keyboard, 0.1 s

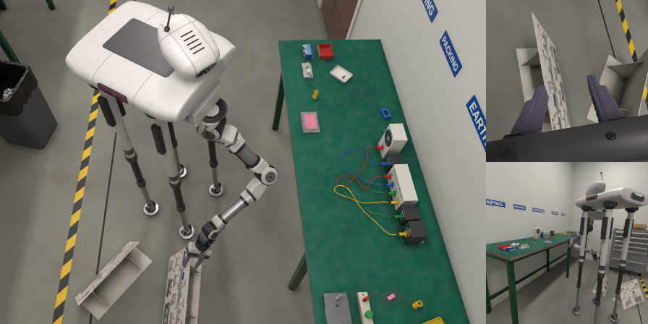R -188 1905 558, -43 75 -50, -87 -49 1, 50. Base. Camera 2375, 3 86 51, 100 -3 0

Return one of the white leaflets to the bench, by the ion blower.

> a2 f24 w1
